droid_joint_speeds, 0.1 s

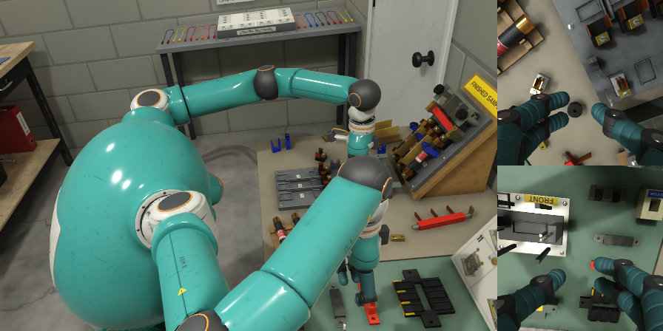R joints 119 120 -77 126 114 -98 -49, 329 -406 173, -1 0 -100, 13 99 0, 28, tips 0 -23 145, 12 22 147, -12 22 147. L joints 116 24 -67 67 93 -98 -67, 529 -70 101, -3 -2 -100, 71 70 -4, 22, tips 0 20 146, 12 -19 147, -12 -19 146. Torso joints 409. Base. Camera 82 -789 772, 18 79 -59, 95 -30 -11

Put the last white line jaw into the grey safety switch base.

[0.00, 0.00, 0.00, 0.01, 0.00, 0.00, 0.01, 0.78, 0.000, 0.000, 0.000, 0.000, 0.000, 0.000, 0.000, 0.000, 0.000, -0.06, -0.30, -0.06, 0.15, -0.15, 0.10, -0.76, 0.83, 0.000, 0.000, 0.000, 0.000, 0.000, 0.000, 0.000, 0.000, 0.000, 0.000, 0.000, 0.000, 0.00]
